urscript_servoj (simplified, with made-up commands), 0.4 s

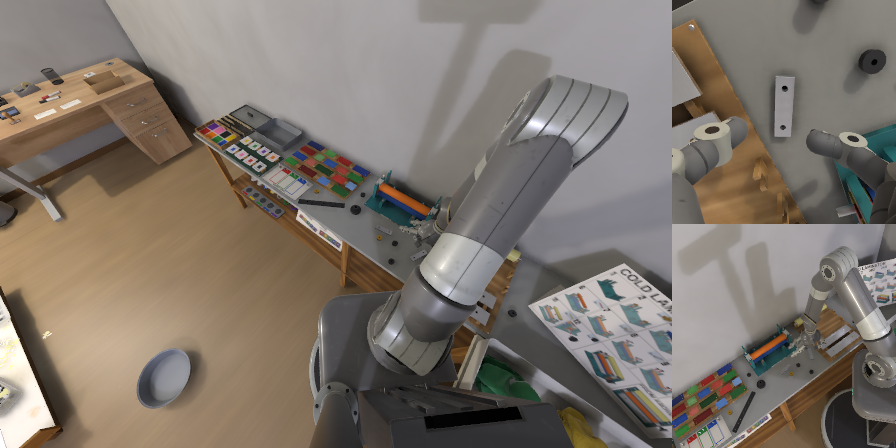R joints 41 38 3 128 -5 16 -63, 388 -244 63, 3 1 -100, 93 37 3, 52, tips 0 -46 172, 30 123 158, 0 30 160, -30 125 157. Torso joints 847. Base. Camera 10 151 897, 54 -4 -84, -8 -100 0
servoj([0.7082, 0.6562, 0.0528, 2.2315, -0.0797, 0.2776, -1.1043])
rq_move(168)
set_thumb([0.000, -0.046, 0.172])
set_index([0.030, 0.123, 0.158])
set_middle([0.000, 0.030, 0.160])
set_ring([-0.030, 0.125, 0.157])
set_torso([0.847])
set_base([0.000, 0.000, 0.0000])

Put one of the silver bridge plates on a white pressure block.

servoj([0.7071, 0.6573, 0.0524, 2.2302, -0.0808, 0.2781, -1.1045])
rq_move(198)
set_thumb([0.000, -0.030, 0.158])
set_index([0.030, 0.125, 0.157])
set_middle([0.000, 0.027, 0.160])
set_base([0.000, 0.000, 0.0002])
